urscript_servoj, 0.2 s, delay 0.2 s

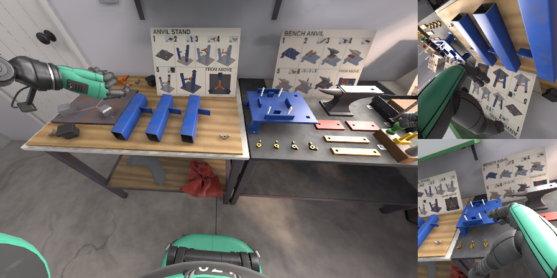R joints -18 35 68 128 -77 81 -153, 344 -384 243, 26 77 -59, 96 -24 11, 96, tips 15 -12 123, 21 106 124, 4 106 125, -13 107 122, -28 104 102. L joints -7 82 22 112 -73 41 40, 570 356 224, 98 -2 -18, 13 80 58, 76, tips 15 -1 124, 24 -92 125, 7 -93 125, -10 -40 67, -21 -39 60. Torso joints 210. Base. Head 4 42. Camera 154 6 453, 63 5 -78, 7 -100 -1
servoj([-0.3112, 0.6059, 1.1835, 2.2395, -1.3405, 1.4155, -2.6778]) # right
rq_move(0) # right
set_thumb([0.015, -0.012, 0.123]) # right
set_index([0.021, 0.106, 0.124]) # right
set_middle([0.004, 0.106, 0.125]) # right
set_ring([-0.013, 0.107, 0.122]) # right
set_little([-0.028, 0.104, 0.102]) # right
servoj([-0.1196, 1.4370, 0.3833, 1.9492, -1.2708, 0.7102, 0.7060]) # left
rq_move(52) # left
set_thumb([0.015, -0.001, 0.124]) # left
set_index([0.024, -0.092, 0.125]) # left
set_middle([0.007, -0.093, 0.125]) # left
set_ring([-0.010, -0.040, 0.067]) # left
set_little([-0.021, -0.039, 0.060]) # left
set_torso([0.210])
set_base([0.000, 0.000, 0.0000])
set_head([0.0666, 0.7258])

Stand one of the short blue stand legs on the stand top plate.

servoj([-0.1055, 1.2865, 0.3228, 1.9095, -1.1379, 0.5332, 0.8212]) # left
set_index([0.023, -0.092, 0.125]) # left
